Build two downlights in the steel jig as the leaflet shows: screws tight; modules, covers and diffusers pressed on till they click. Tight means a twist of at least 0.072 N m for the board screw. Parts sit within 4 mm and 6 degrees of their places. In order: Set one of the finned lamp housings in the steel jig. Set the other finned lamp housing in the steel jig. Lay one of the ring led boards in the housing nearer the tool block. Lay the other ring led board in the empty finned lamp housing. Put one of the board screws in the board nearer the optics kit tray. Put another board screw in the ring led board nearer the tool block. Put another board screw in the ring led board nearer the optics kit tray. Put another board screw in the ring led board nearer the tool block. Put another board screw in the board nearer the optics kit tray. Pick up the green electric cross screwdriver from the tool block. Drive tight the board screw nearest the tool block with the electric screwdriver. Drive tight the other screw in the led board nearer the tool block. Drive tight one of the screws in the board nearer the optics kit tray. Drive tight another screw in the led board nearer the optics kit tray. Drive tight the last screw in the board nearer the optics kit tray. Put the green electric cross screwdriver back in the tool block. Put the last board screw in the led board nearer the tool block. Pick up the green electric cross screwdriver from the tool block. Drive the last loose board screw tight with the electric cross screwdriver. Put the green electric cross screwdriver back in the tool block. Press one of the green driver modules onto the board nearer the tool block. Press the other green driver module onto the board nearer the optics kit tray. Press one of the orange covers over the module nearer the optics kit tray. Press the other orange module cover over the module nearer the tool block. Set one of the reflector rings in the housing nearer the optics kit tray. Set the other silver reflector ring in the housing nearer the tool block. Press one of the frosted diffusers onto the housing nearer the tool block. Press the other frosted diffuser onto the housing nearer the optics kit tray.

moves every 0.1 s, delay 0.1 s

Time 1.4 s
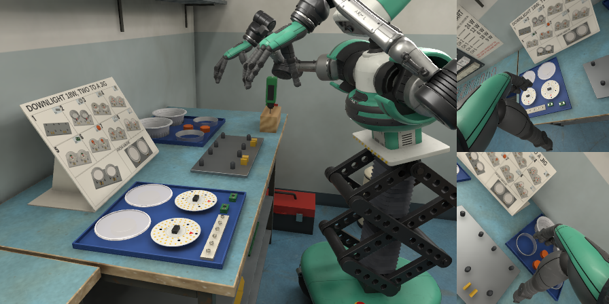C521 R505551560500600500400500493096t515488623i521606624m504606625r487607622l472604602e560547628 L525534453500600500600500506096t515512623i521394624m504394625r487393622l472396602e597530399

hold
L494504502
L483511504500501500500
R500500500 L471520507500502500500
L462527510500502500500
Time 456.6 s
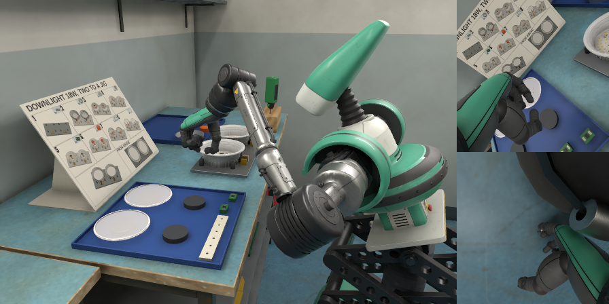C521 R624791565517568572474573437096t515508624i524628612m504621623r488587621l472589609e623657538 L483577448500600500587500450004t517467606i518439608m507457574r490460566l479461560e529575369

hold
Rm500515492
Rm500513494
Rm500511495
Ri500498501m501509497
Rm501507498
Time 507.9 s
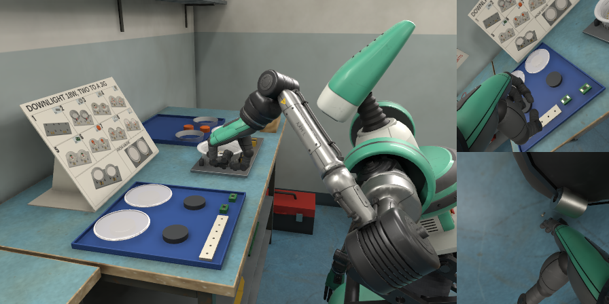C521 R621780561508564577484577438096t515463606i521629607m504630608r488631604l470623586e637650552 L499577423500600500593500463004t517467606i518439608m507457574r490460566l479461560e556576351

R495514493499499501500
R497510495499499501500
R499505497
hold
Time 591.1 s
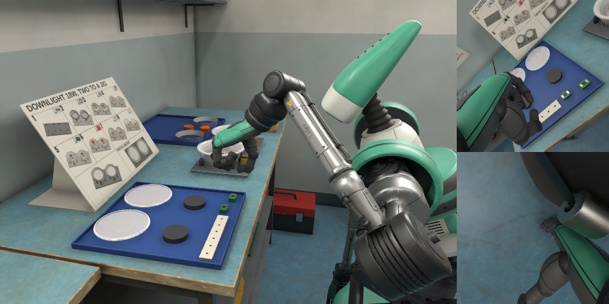C521 R620790554498563577493577437096t515463606i521629607m504630608r487631604l469624584e623657532 L502577420500600500593500463004t517467606i518439608m507457574r490460566l479461560e558576349

R500500500
R500501500
hold
hold
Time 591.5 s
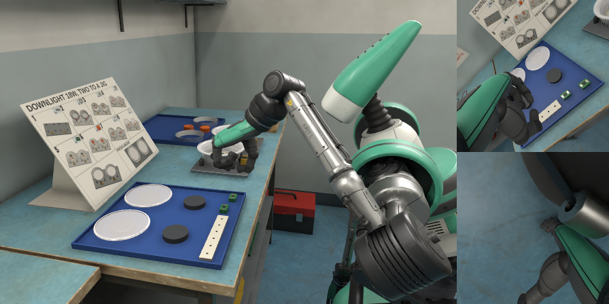C521 R620790555498563577493577437096t515463606i521629607m504630608r487631604l469624584e623657530 L502577420500600500593500463004t517467606i518439608m507457574r490460566l479461560e559576349

hold
R500499500i500502500
R500497500
R500496500
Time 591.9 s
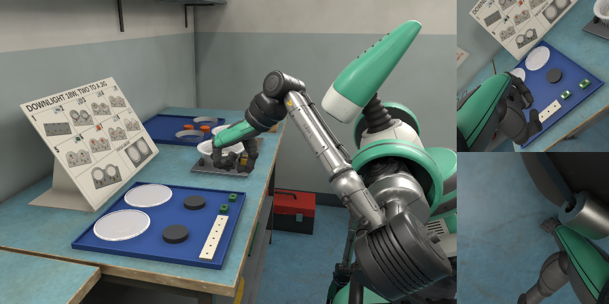C521 R621790554498564577493577436096t515463606i521629607m504631608r487631604l469624584e624657530 L502577420500600500593500463004t517467606i518439608m507457574r490460566l479461560e558576349

R500495500
Ri500499500
hold
hold
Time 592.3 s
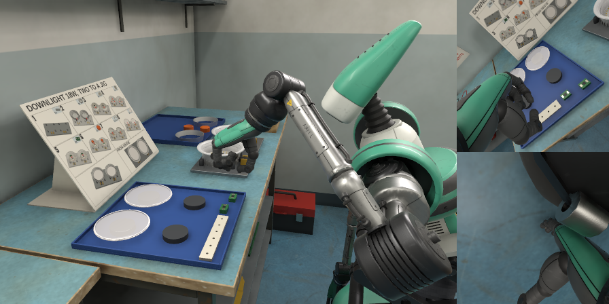C521 R621789554498563577493577437096t515463606i521631607m504631608r487631604l469624584e624655538 L502577420500600500593500463004t517467606i518439608m507457574r490460566l479461560e559576349

hold
hold
hold
hold
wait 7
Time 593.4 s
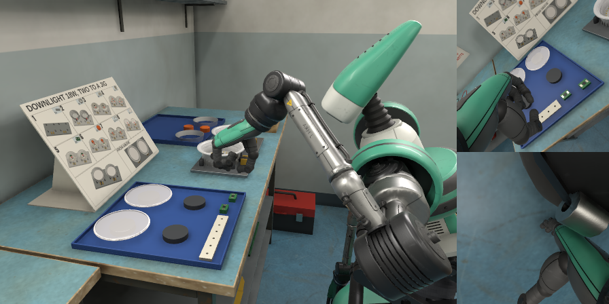C521 R621789554498563577493577437096t515463606i521630607m504631608r487631604l469624584e624655537 L502577420500600500593500463004t517467606i518439608m507457574r490460566l479461560e558576349

hold
R500493502
R501486503e497489533
R502481506e498485539
R503479506
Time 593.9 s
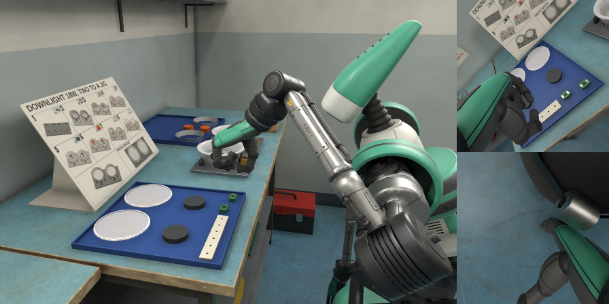C521 R621786555498563577493577437096t515463606i521630607m504631608r487631604l469624584e623653544 L502577420500600500593500463004t517467606i518439608m507457574r490460566l479461560e559576349

R503478509
R503478511
R504479513
R505480513
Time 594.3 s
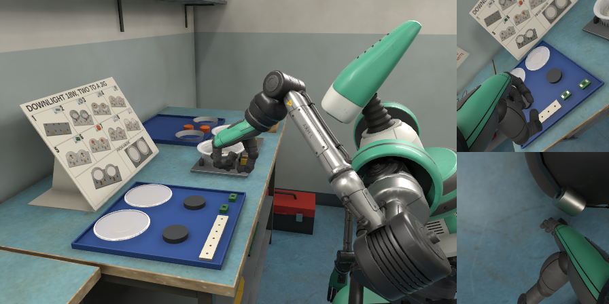C521 R622777558498564577493577436096t515463606i521630607m504631608r487631604l469624584e624646559 L502577420500600500593500463004t517467606i518439608m507457574r490460566l479461560e558576349

R505481512
R504483511
R503486509
R503490507
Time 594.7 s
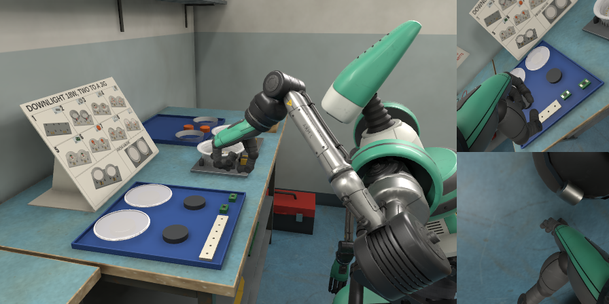C521 R624768564498564577493577437096t515463606i521630607m504631608r487631604l469624584e627639568 L502577420500600500593500463004t517467606i518439608m507457574r490460566l479461560e558576349

R502494504
R500498501
hold
hold
hold
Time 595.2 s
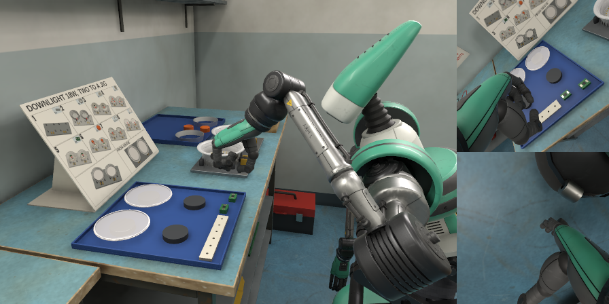C521 R625766565498563577493577437096t515463606i521630607m504631608r487631604l469624584e628637570 L502577420500600500593500463004t517467606i518439608m507457574r490460566l479461560e558576349

B500500501
B500500509
B500500525
B500500542
B500500555
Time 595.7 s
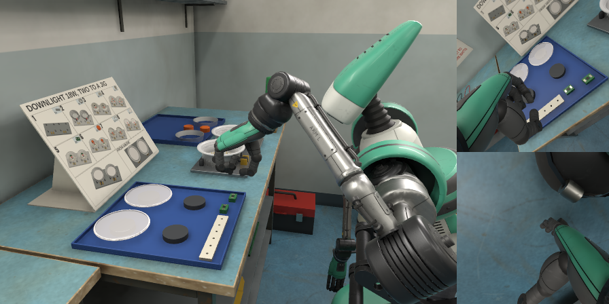C521 R619766564494563577497577436096t515463606i521630607m504631608r487631604l469624584e624637570 L504577413500600500595500468004t517467606i518439608m507457574r490460566l479461560e562576346

B500500564
B500500568
B500500567
B500500559
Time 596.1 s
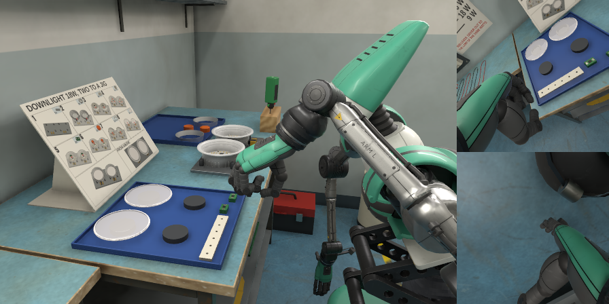C521 R599766558480563575508577437096t515463606i521630607m504631608r487631604l469624584e604637565 L513577389500600500599500486004t517467606i518439608m507457574r490460566l479461560e582576334

B500500547
B500500531
hold
hold
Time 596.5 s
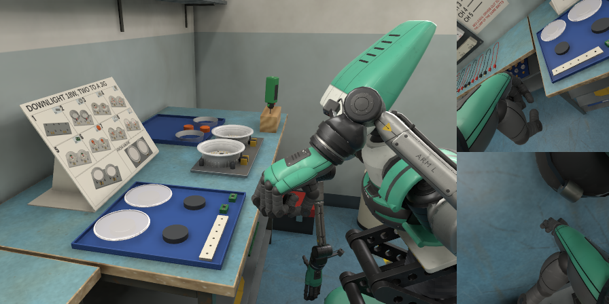C521 R587766552472563572516577438096t515463606i521630607m504631608r487631604l469624584e589637559 L522577374500600500600500498004t517467606i518439608m507457574r490460566l479461560e599576327

hold
hold
hold
R499497500e504498501 L501496500e501497500
R498491500e511492501 L502490500500500501500e503491500
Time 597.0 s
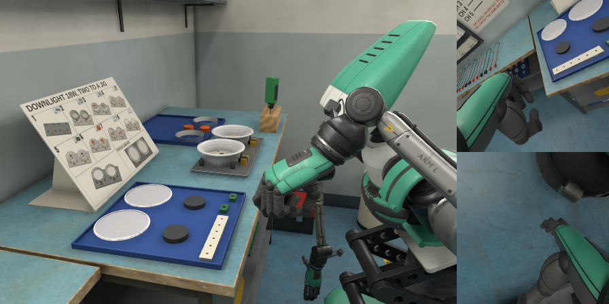C521 R587766552471563572516577438096t515463606i521630607m504631608r487631604l469624584e589637559 L522577374500600500600500498004t517467606i518439608m507457574r490460566l479461560e600576327

R497484501500500501500e517484499 L503482500e502485500
R497477501e519478497 L503474500e488492500
R499473500e519474498 L502471500500500501500e475499503
R500472499500500500500e518473499 L500472500e478496504
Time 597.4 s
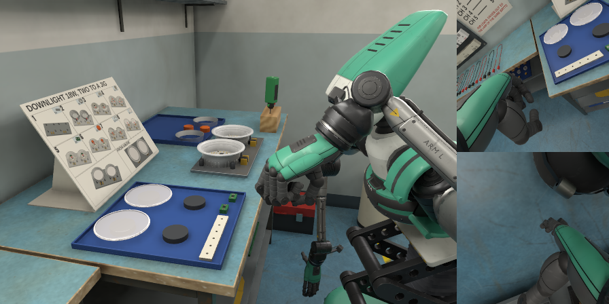C521 R585760553471563572515577439096t515463606i521630607m504631608r487631604l469624584e595631559 L523570374499600500600501498004t517467606i518439608m507457574r490460566l479461560e598573327

R500476500e515476496 L500477500e492485504
R500478501e512478494 L500479500e501478502
R501479499e511479493 L500480501e502478502
R502479500e510479493 L500480500e502478502
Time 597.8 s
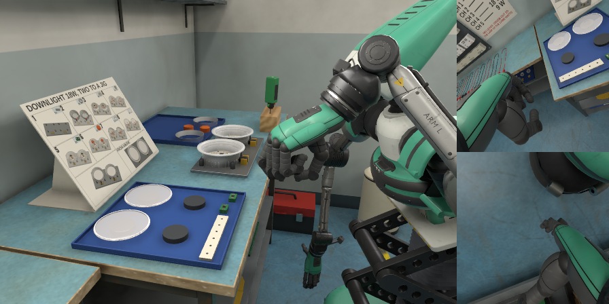C521 R585750553470563572515578439096t515463606i521630607m504631608r487631604l469624584e601620558 L523560374498600500600502497004t517467606i518439608m507457574r490460566l479461560e593568328

R502480500e510479492 L499480500e503478502
R502479500e510479492 L499480500e503478502
R502478500e511478493 L499479500500500500500e501478503
R503479500500500499500e511479493 L499480500500500499500e501478503
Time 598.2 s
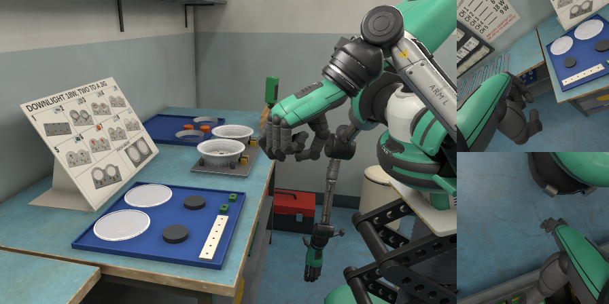C521 R585740553470563572515578439096t515463606i521630607m504631608r487631604l469624584e605611555 L523551374498600500600502498004t517467606i518439608m507457574r490460566l479461560e594559329

R503480500e512480492 L499481500e501480503
R503484500500500499500e511483488 L499485501e504480502
R504490499e510488485 L498491500e507483501
R504496500e508495490 L498498500500500499500
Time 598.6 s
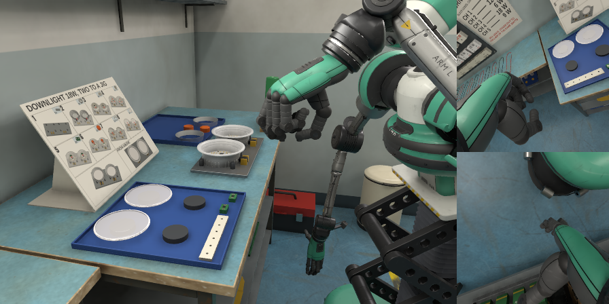C521 R586732553471563572515578439096t515463606i521630607m504631608r487631604l469624584e610603551 L522543374499600500600501497004t517467606i518439608m507457574r490460566l479461560e595550330

Re504500498 L499501500
R500500500
hold
hold
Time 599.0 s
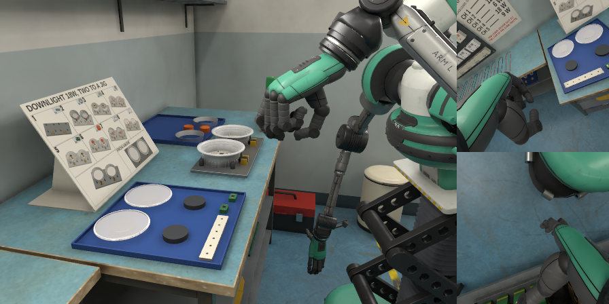C521 R588732552471563572516577439096t515463606i521630607m504631608r487631604l469624584e612602548 L522543374501600500600499497004t517467606i518439608m507457574r490460566l479461560e596548330

hold
hold
R499491501499501499500
R498482503
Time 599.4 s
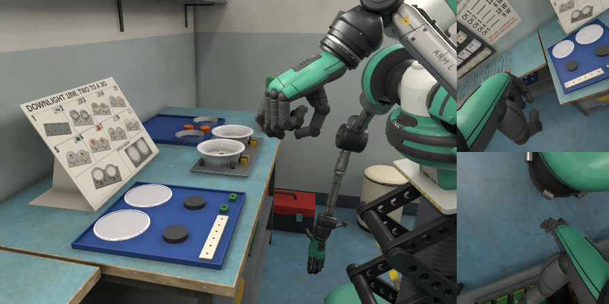C521 R587731553471563572516577439096t515463606i521630607m504631608r487631604l469624584e612602549 L522543374500600500600500497004t517467606i518439608m507457574r490460566l479461560e596548330

R497471507499502499500
R497464508499503499500
R496459509499503499500
R496458508499503499500
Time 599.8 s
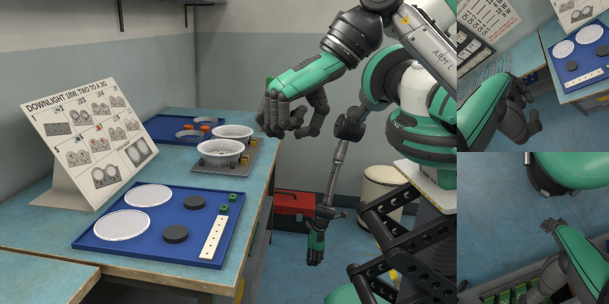C521 R587721555474565572515576437096t515463606i521630607m504631608r487631604l469624584e613593560 L522543374500600500600500497004t517467606i518439608m507457574r490460566l479461560e596548330

R496458509499503499500
R496459509499503498500
R496459509499503498500
R496458508499503499500
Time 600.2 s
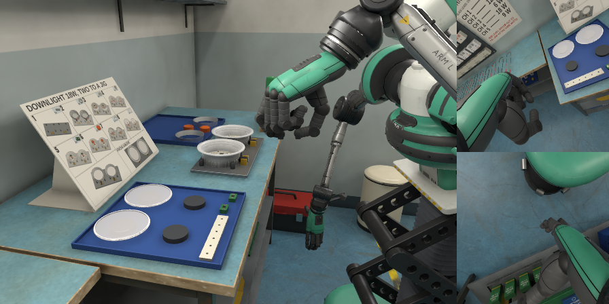C521 R585703558478567571514574435096t515463606i521630607m504631608r487631604l469624584e614579571 L522543374500600500600500497004t517467606i518439608m507457574r490460566l479461560e596548330

R496458508500503499500
R497458509500503498500
R496458509499503499500
R496458508498503499500
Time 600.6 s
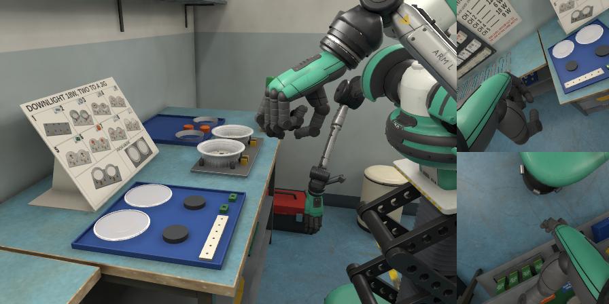C521 R584686561482568571513573433096t515463606i521630607m504631608r487631604l469624584e616565578 L522543374500600500600500497004t517467606i518439608m507457574r490460566l479461560e596548330

R497459507498504499500
R496458508499504499500
R496458508499504499500
R496458507498504499500
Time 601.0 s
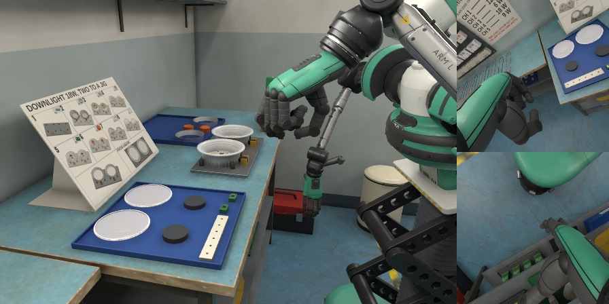C521 R583669564486570570511571430096t515463606i521630607m504631608r487631604l469624584e620550582 L522543374500600500600500497004t517467606i518439608m507457574r490460566l479461560e596548330

R496458506498504499500
R496457506498504499500
R496457506497504499500
R496457506497504499500e517469495
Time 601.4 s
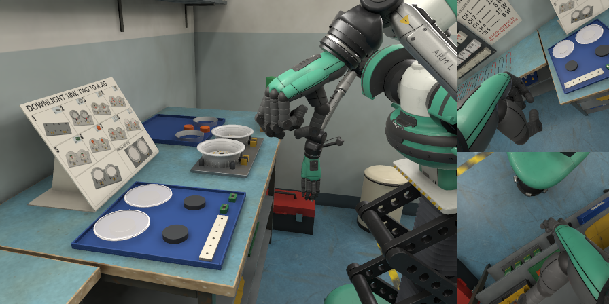C521 R582651567491573568508569428096t515463606i521630607m504631608r487631604l469624584e625535583 L522543374500600500600500497004t517467606i518439608m507457574r490460566l479461560e596548330

R496458505497504499500
R496458505497505500500
R496457505497505500500
R496457504497505500500 L500500500
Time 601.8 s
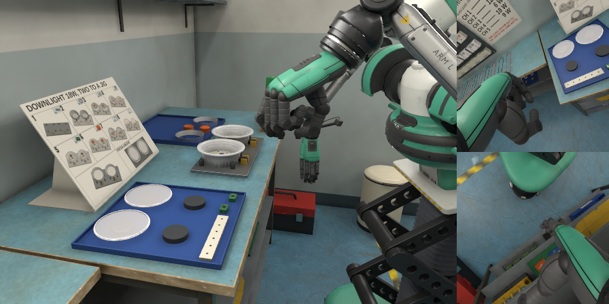C521 R580634569495576565505565424096t515463606i521630607m504631608r487631604l469624584e632522580 L522543374500600500600500497004t517467606i518439608m507457574r490460566l479461560e596548330

R496457503496504500500
R495457503496505500500e521484489
R494457502496505500500
R493458499496505500500
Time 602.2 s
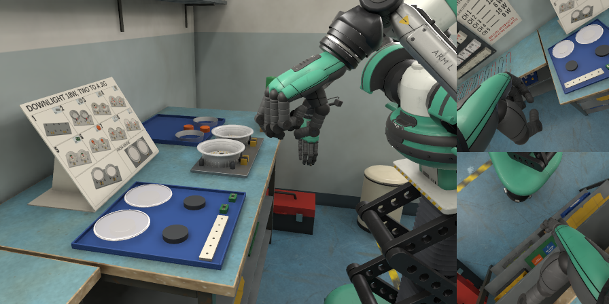C521 R579616570499579561500561421096t515463606i521630607m504631608r487631604l469624584e640512575 L522543374500600500600500497004t517467606i518439608m507457574r490460566l479461560e596548330

R490459496495505500500
R487460492495506500500
R484462488495506500500
R481466483495506500500
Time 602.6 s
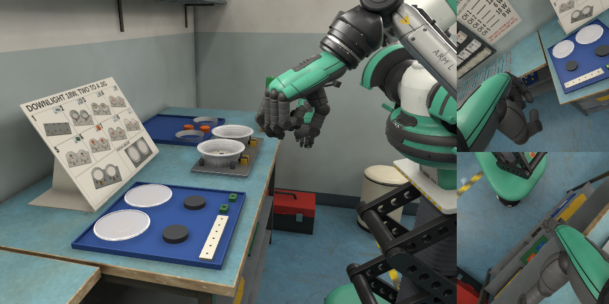C521 R575599568503583556494556417096t515463606i521630607m504631608r487631604l469624584e646510572 L522543374500600500600500497004t517467606i518439608m507457574r490460566l479461560e596548330

R478472478495506500500
R476477474495506500500
R474483471495505501500
R474489469496504501500
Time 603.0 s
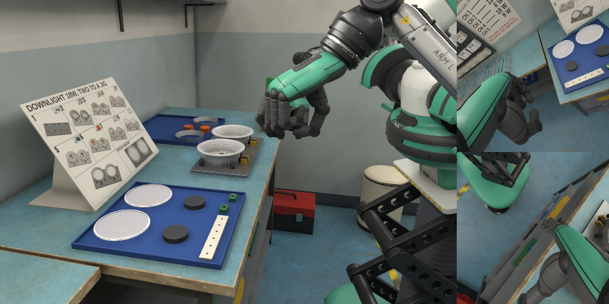C521 R568588560507586550488551415096t515463606i521630607m504631608r487631604l469624584e642514575 L522543374500600500600500497004t517467606i518439608m507457574r490460566l479461560e596548330

R474493468496504501500
R474496468496504501500
R474498467496503501500
R474500467496503501500
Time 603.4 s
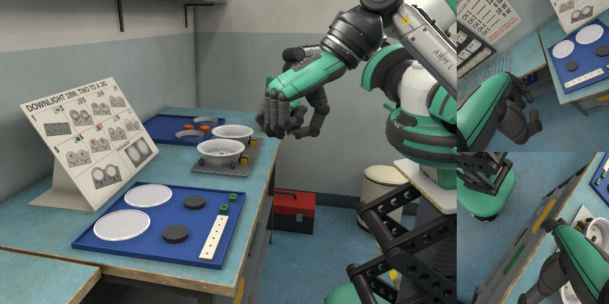C521 R556584545509589544482545412096t515463606i521630607m504631608r487631604l469624584e628525581 L522543374500600500600500497004t517467606i518439608m507457574r490460566l479461560e596548330

R475500467496503501500
R475500467497503501500
R475499466497503501500e453547485
R475500466497503501500
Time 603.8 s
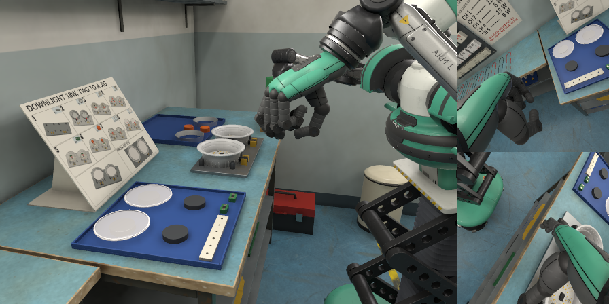C521 R546584531510592539477540411096t515463606i521630607m504631608r487631604l469624584e609549581 L522543374500600500600500497004t517467606i518439608m507457574r490460566l479461560e596548330

R475500466497503501500
R476501466497503501500
R476502466497502501500
R476502467498502501500
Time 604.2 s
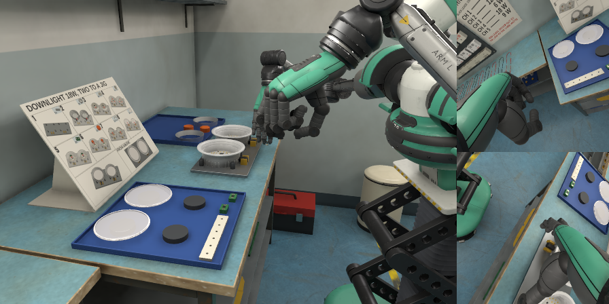C521 R536584519511593535473536411096t515463606i521630607m504631608r487631604l469624584e592562573 L522543374500600500600500497004t517467606i518439608m507457574r490460566l479461560e596548330

R475502467498503501500
R476503466498503501500
R476504466497502502500
R476504466497502502500
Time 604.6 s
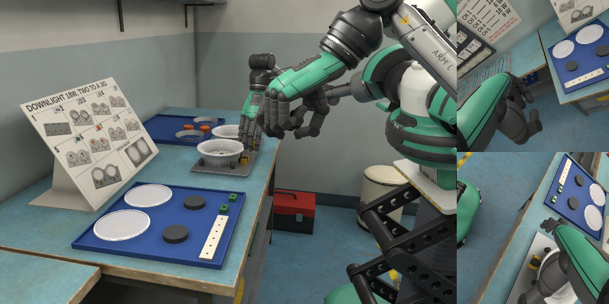C521 R525585503512594531469533411096t515463606i521630607m504631608r487631604l469624584e578566562 L522543374500600500600500497004t517467606i518439608m507457574r490460566l479461560e596548330

R477505467498502501500
R477505467498502501500
R477506466498503501500
R477507466498503502500
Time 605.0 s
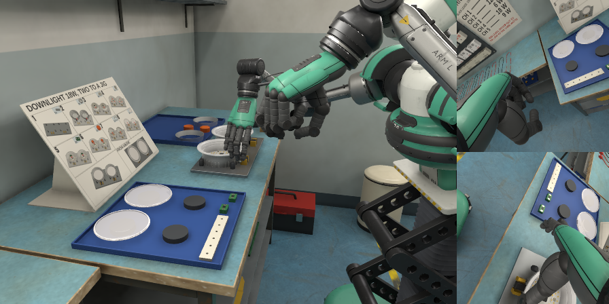C521 R516587490512595528466531411096t515463606i521630607m504631608r487631604l469624584e568568551 L522543374500600500600500497004t517467606i518439608m507457574r490460566l479461560e596548330

R477507466498502502500
R477507467
R477508467499502501500
R477508467498502501500
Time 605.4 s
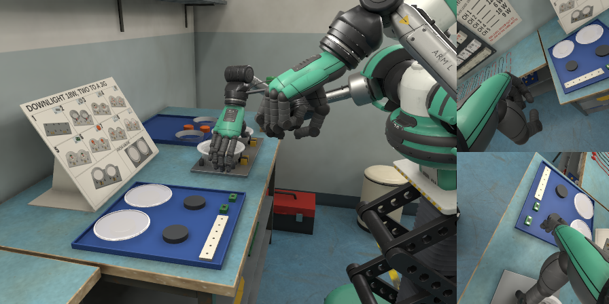C521 R506589475512596526463528412096t515463606i521630607m504631608r487631604l469624584e561568538 L522543374500600500600500497004t517467606i518439608m507457574r490460566l479461560e596548330

R477508466498502502500
R478508467499502502500
R479507469499502501500
R480507472498502501500
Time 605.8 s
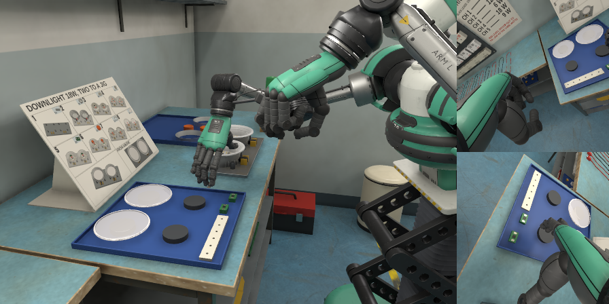C521 R496593459512596524459527413096t515463606i521630607m504631608r487631604l469624584e555565524 L522543374500600500600500497004t517467606i518439608m507457574r490460566l479461560e596548330

R483506476
R487505481499501501500
R490503486499501501500
R493503490
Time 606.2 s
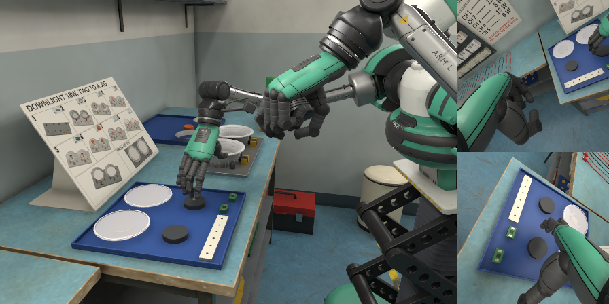C521 R489595449512597523458526413096t515463606i521630607m504631608r487631604l469624584e553562512 L522543374500600500600500497004t517467606i518439608m507457574r490460566l479461560e596548330

R496501495
hold
hold
R500500501
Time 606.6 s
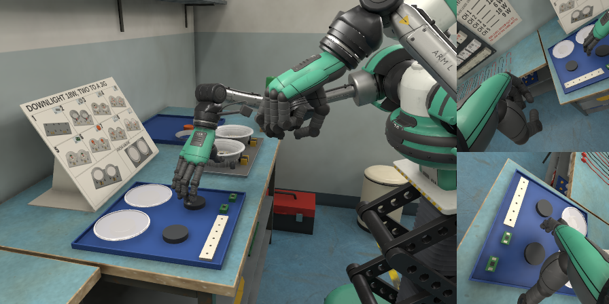C521 R487596446512597522457525413096t515463606i521630607m504631608r487631604l469624584e552561509 L522543374500600500600500497004t517467606i518439608m507457574r490460566l479461560e596548330

hold
hold
hold
hold
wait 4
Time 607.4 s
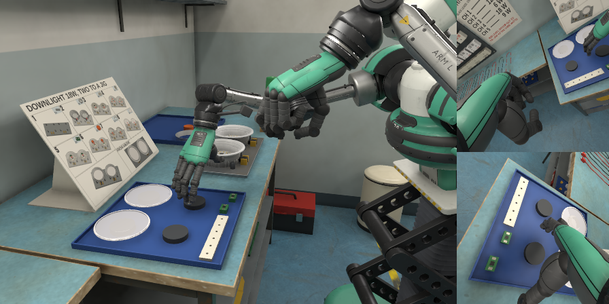C521 R487596446512597522457525413096t515463606i521630607m504631608r487631604l469624584e552561509 L522543374500600500600500497004t517467606i518439608m507457574r490460566l479461560e596548330

hold
hold
hold
hold
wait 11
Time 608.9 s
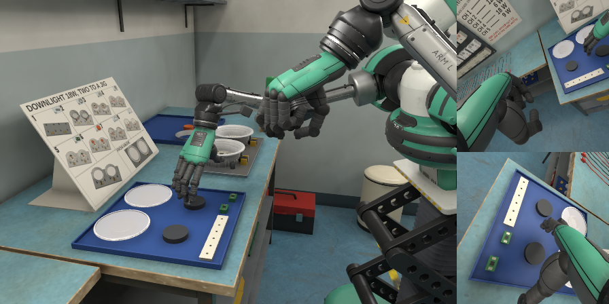C521 R487596446512597522457525413096t515463606i521630607m504631608r487631604l469624584e552561509 L522543374500600500600500497004t517467606i518439608m507457574r490460566l479461560e596548330

hold
hold
hold
hold
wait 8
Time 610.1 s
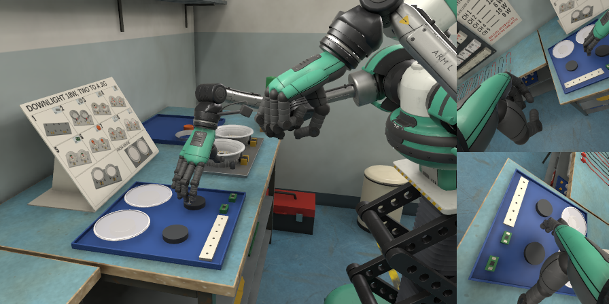C521 R487596446512597522457525413096t515463606i521630607m504631608r487631604l469624584e552561509 L522543374500600500600500497004t517467606i518439608m507457574r490460566l479461560e596548330

hold
hold
hold
hold
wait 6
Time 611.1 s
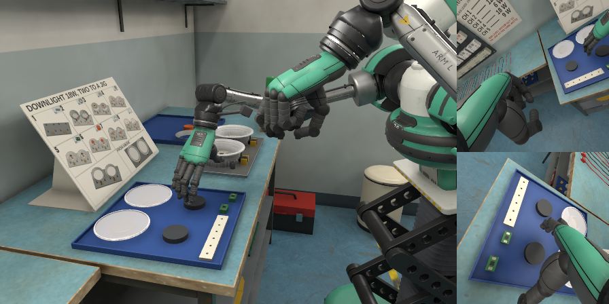C521 R487596446512597522457525413096t515463606i521630607m504631608r487631604l469624584e552561509 L522543374500600500600500497004t517467606i518439608m507457574r490460566l479461560e596548330

hold
hold
hold
hold
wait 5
